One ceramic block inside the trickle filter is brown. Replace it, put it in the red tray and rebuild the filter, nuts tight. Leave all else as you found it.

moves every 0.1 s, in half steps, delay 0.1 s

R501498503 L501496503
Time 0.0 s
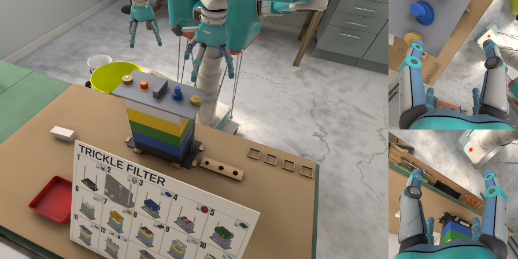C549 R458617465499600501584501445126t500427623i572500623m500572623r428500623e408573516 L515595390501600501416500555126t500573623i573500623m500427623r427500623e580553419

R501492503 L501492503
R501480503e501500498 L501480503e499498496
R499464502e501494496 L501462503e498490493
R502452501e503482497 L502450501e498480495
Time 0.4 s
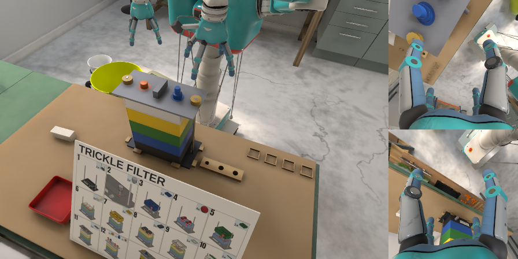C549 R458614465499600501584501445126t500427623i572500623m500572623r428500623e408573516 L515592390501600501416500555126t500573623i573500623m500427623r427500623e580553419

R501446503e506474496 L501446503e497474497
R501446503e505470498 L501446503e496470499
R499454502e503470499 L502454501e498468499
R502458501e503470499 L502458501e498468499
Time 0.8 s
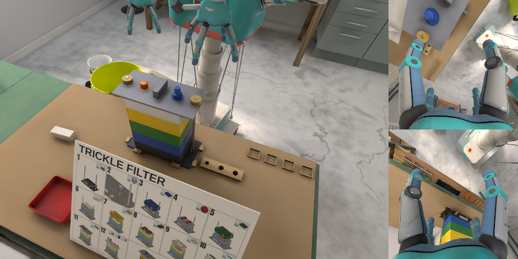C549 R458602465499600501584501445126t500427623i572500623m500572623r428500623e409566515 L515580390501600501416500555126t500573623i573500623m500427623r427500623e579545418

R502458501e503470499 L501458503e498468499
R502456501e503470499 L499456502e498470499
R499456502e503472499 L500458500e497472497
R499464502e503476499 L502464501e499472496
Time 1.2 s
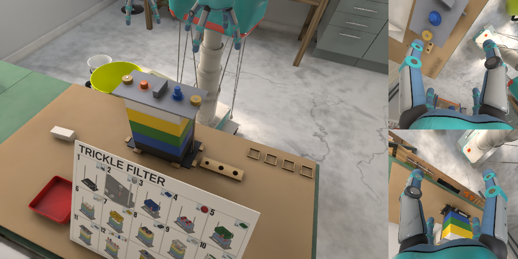C549 R458593464499600501584501445126t500427623i572500623m500572623r428500623e410559515 L515571390501600501417500555126t500573623i573500623m500427623r427500623e578538417

R501480503e501488498 L501478503e501482496
Re501500498 Le501498498
hold
hold
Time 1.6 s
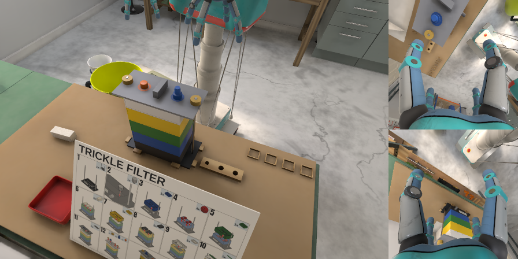C549 R458591465499600501584501446126t500427623i572500623m500572623r428500623e410558514 L515569390501600501417500555126t500573623i573500623m500427623r427500623e578536417

hold
hold
B502500502
B510500510
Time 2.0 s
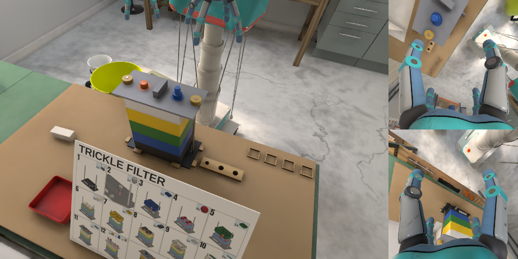C549 R458591465499600501584501446126t500427623i572500623m500572623r428500623e410558514 L515569390501600501417500555126t500573623i573500623m500427623r427500623e578537417

B521500524
R499500496 L500500494 B531501538
R500500494 B542503549
L505498498 B551505556
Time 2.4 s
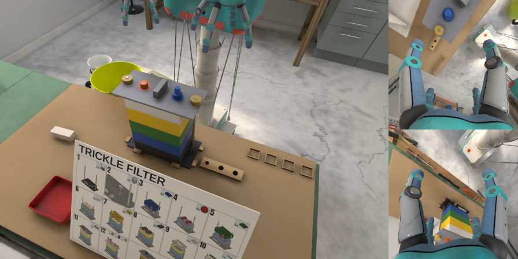C549 R458591450499600500588501453126t500427623i572500623m500572623r428500623e407558500 L521568380501600501412500548126t500573623i573500623m500427623r427500623e581537413

R501498496 B558506558
B563508558
B566510557
B566511553
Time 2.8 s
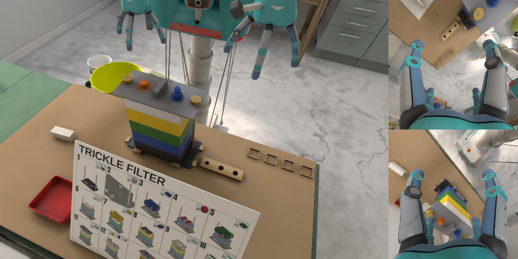C549 R467591409499600500597501476126t500427623i572500623m500572623r428500623e406558440 L546568357500600501403500525126t500573623i573500623m500427623r427500623e597537403

B564513548
B559514542
B554516534
L499498502 B546517524
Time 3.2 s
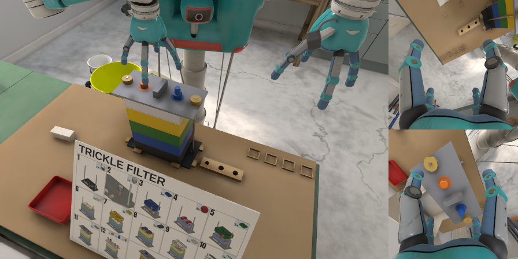C549 R480591376499600500600501495126t500427623i572500623m500572623r428500623e413558395 L567569340500600501400500505126t500573623i573500623m500427623r427500623e608537396

B537518515
B527519503
B516520490
R497494508 L497494508
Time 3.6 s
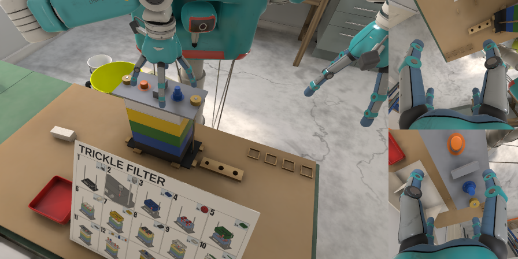C549 R487591363499600500600501503126t500427623i572500623m500572623r428500623e419558378 L577569335500600501400500497126t500573623i573500623m500427623r427500623e612537394

hold
hold
hold
R495498507500518500500t500505500i495500500m500495500r505500500e488480504 L486502510500516500500t500495500i495500500m500505500r505500500e499490504 B500500500
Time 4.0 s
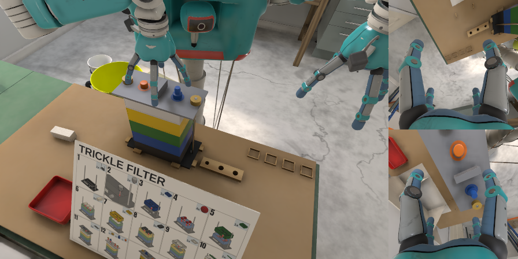C549 R483590364499600500600501500126t500427623i572500623m500572623r428500623e416558380 L572569332500600501400500501126t500573623i573500623m500427623r427500623e610537390

R486498514500538500500t500512500i488500500m500488500r512500500e475456510 L465508519500536500500t500488500i488500500m500512500r512500500e499490504
R480494527498558499500e469456514 L448510537498556499500t500488500i488500500m500512500r512500500
R474496525500578500500t500510499i490500499m500490499r510500499e467470516 L433520537499572502500t500490500i489500500m500511500r511500500
R471500521501588498500t500506500i490500500m500490500r510500500e462486516 L423526536500582500500t500494500i489500500m500511500r511500500
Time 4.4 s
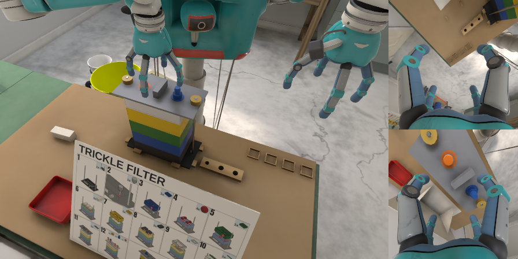C549 R479590369499600500591501459107t500440623i560500623m500560623r440500623e410549383 L562572339500600501408500539106t500560623i560500623m500440623r440500623e609536390

R467498526500592500500t500505500i489500500m500489500r511500500 L418524543500588500500t500495500i489500500m500511500r511500500
R469496533500594500500t500505500i488500500m500488500r512500500 L418522549500590500500t500495500i489500500m500511500r511500500
R471496534500596500500t500506500i489500500m500489500r511500500 L420524550500590500500t500494500i489500500m500511500r511500500
R468496529501594498500t500507500i489500500m500489500r511500500 L420526545500588500500t500493500i489500500m500511500r511500500
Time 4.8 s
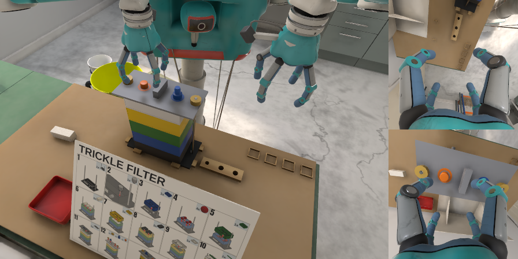C549 R472591374499600500543500410087t500447623i547500623m500547623r453500623e402547387 L544578348501600500453500588087t500553624i547500623m500453624r453500623e603539385

R466498528501594498500t500508500i488500500m500488500r512500500 L418526543500588500500t500492500i488500500m500512500r512500500
R468498531500594500500t500509500i488500500m500488500r512500500 L420528545500590500500t500491500i488500500m500512500r512500500
R469496531500594500500t500509500i488500500m500488500r512500500 L422528546500590500500t500491500i488500500m500512500r512500500
R470496530501594498500t500511500i488500500m500488500r512500500 L422532544500588500500t500489500i488500500m500512500r512500500
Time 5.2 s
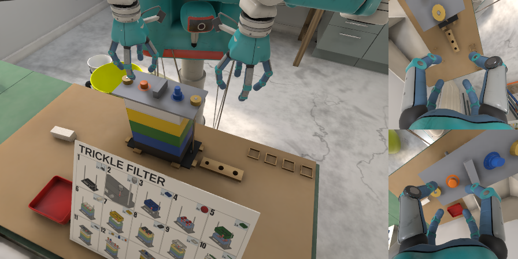C549 R466591379500600499483499401066t500456623i535500623m500535623r465500623e396545390 L529584356501600500510500600066t500544624i535500624m500465624r465500624e596543382

R468500529501594498500t500512500i494500500m500494500r506500500 L424538540499588502500t500488500i494500500m500506500r506500500
R471504528500590500500t500512500i495500500m500495500r505500500 L431540539500584500500t500487500i495500500m500505500r505500500
R473510526502580501500t500504500i497500499m500497499r503500499 L440538536500576500500t500495499i493500498m500507498r507500498
R483522517503552499500t500509497i483500494m500483494r517500494 L456528527500556500500t500485494i476500489m500524489r524500489
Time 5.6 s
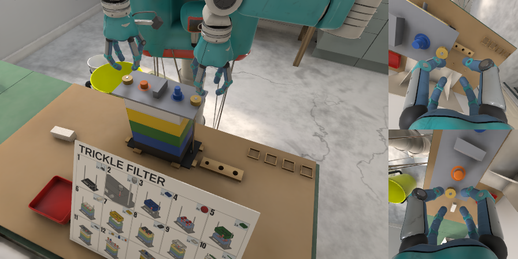C549 R459592386500600500421500439043t500470623i526500623m500526623r474500623e388541398 L511594365500600500572500569041t500529623i526500623m500474623r474500623e582550378

R493530508500524500500t500504500i499500500m500499500r501500500e492506505 L470518517500538500500t500495499i494500498m500506498r506500498
R499518504500508500500t500509498i490500497m500490497r510500497 L486508510500520500500t500486495i485500493m500515493r515500493
R501504503t500517493i481500490m500481490r519500490 Lt500503503i512500505m500487505r487500505
Rt500500501i505500502m500505502r495500502
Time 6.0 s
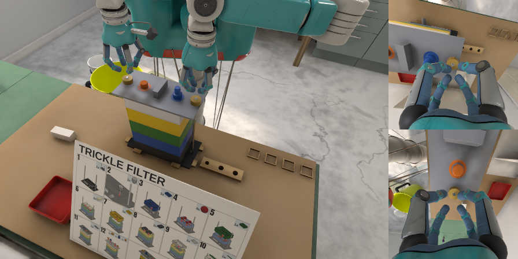C549 R458596387500600500414500449027t500477622i518500621m500518621r482500621e386542398 L507596368500600500584499555017t500518620i512500618m500488618r488500618e578552377

Lt500507503i513500505m500487505r487500505
Ri516500506m500516506r484500506
Rt500496501
R499496502
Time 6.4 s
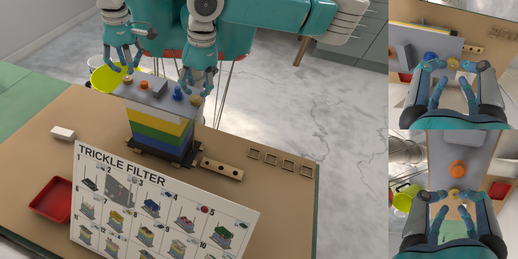C549 R458596387500600500414500448034t500476623i523500623m500523623r477500623e386542398 L507596368500600500583500555036t500525623i524500623m500476623r476500623e579552377

R501494503 L501496503
hold
hold
R499498502
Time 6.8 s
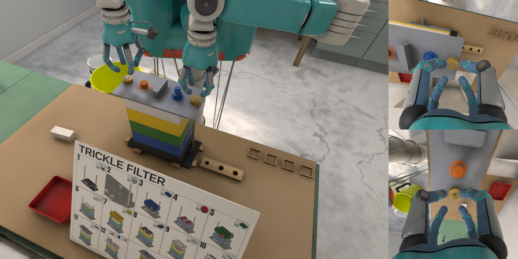C549 R458596387500600500414500448037t500475623i525500623m500525623r475500623e387542398 L508596368500600500583500555036t500525623i525500623m500475623r475500623e579551377

hold
R499500502500504500500 L499498502499502502500
R497502501500510500500 L500502500499508502500
R496506501500516500500 L498506499500514500500
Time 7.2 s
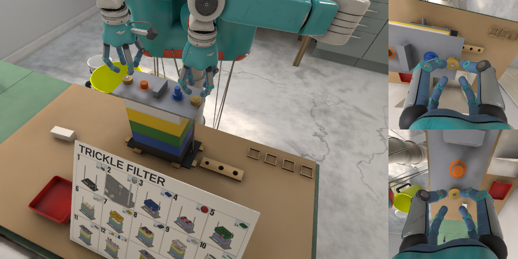C549 R458596387500600500413500451037t500475623i525500623m500525623r475500623e386542399 L508597368499600500585500553036t500525623i525500623m500475623r475500623e579552377

R494508498500522500500 L496512499498518499500
R494516498500522500500 L496520499498516499500
R496530501500514500500 L498530499
R499536502 L500532500500504500500
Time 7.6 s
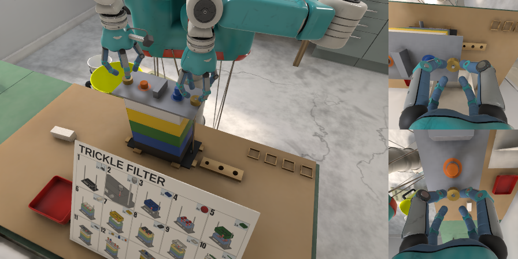C549 R457600386500600500407500463037t500475623i525500623m500525623r475500623e386543399 L507600367500600500590500544036t500525623i525500623m500475623r475500623e579553377

R499530502500502500500 L499526502
R499518502 L499516502500500500500
hold
L501498503
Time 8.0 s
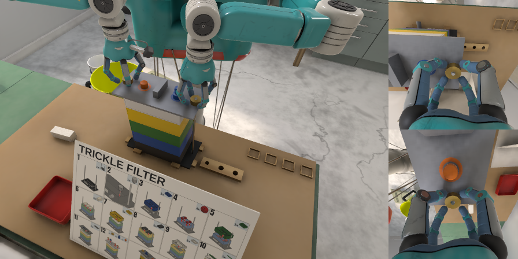C549 R457606386500600500406500465037t500475623i525500623m500525623r475500623e385547398 L507606367500600500590500544036t500525623i525500623m500475623r475500623e579557377

hold
hold
R501498503498498499500t500504500i495500500m500495500r505500500 L499496502500498500500t500495500i495500500m500505500r505500500
R503498503498496499500 L499496502500496500500
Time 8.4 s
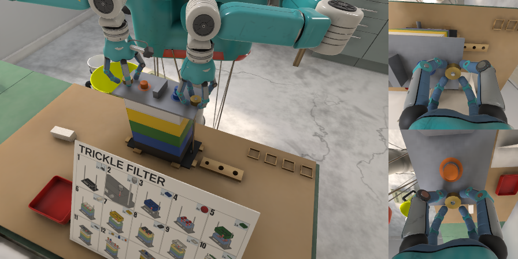C549 R457606387500600500407500464035t500476623i525500623m500525623r475500623e385547398 L507606367500600500590500544035t500524623i524500623m500476623r476500623e579557377

R502496501500496500500t500504500i495500500m500495500r505500500 L499498502500494500500t500495500i495500500m500505500r505500500
R502496501499488502500t500504500i495500500m500495500r505500500 L502498501500488500500t500495500i495500500m500505500r505500500
R499498502499450502500t500504500i495500500m500495500r504500500 L500498500500452500500t500497499i495500498m500505498r505500498e504490501
R499498502500412500500t500504498i492500496m500492496r508500496 L499498502500412500500t500492496i487500494m500513494r513500494
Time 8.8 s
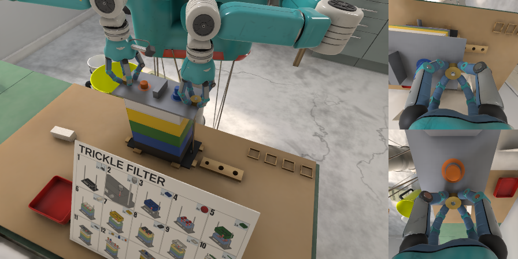C549 R457606387500600500414500448027t500480623i520500624m500520624r480500624e386547398 L507606367500600500581500559026t500520624i520500624m500480623r481500623e579556377

R499498502500394500500t500509495i485500492m500484492r516500492 L499496502500392500500t500487492i480500488m500519489r519500489
R499498502499390502500i485500492m500485492 L499496502501390503500t500487493i480500489m500519490
R501496503497388501500i486500493m500487493r513500493 L499496502501390503500
R501496503500388500500r513500494e498504499 L499494502499388502500m500517491r517500491
